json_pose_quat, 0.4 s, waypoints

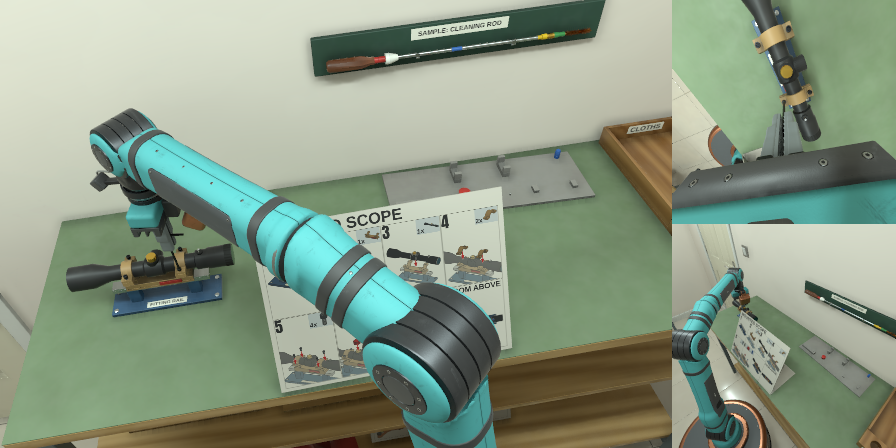R 577 450 1031, 0 0 -100, 98 -17 0, 4. Base. Camera -147 204 1757, 70 -6 -72, -15 -99 -7
{"arm": {"position": [0.577, 0.450, 1.031], "rotation": [0.001, -0.766, -0.643, 0.000], "gripper": 0.004}, "base": [0.000, 0.000, 0.000]}

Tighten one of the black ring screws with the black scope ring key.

{"arm": {"position": [0.577, 0.450, 1.037], "rotation": [0.001, -0.524, -0.852, 0.000]}}
